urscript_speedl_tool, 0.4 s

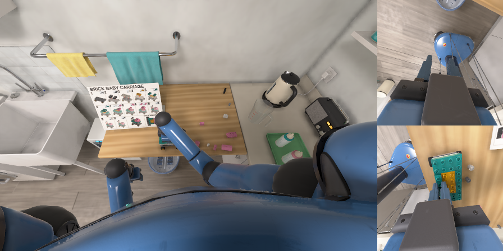R -116 737 339, 0 100 0, -3 0 100, 9. L -271 742 123, 0 100 0, 98 0 17, 40. Base. Head -10 59. Camera 833, 0 86 51, 100 0 0

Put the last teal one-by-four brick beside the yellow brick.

speedl(in_tool([0.002, 0.000, 0.008, 0.00, 0.00, 0.00]), a=5) # right
rq_move(255) # right
speedl(in_tool([0.000, 0.000, 0.000, 0.00, 0.00, 0.00]), a=5) # left
rq_move(145) # left
set_base([0.000, 0.000, 0.000])
set_head([0.00, 0.00])
